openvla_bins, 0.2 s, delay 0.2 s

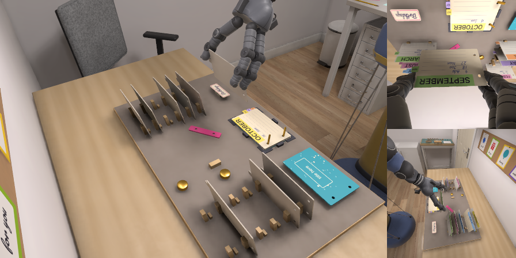R 75 -155 714, -46 83 32, 46 53 -71, 140, tips 0 -87 175, 15 76 179, -15 76 182. Base. Camera 571, -3 -74 -67

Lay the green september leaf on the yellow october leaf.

164 141 133 131 129 125 211 128 128 128 128 128 128 128 128 128 128 128 128
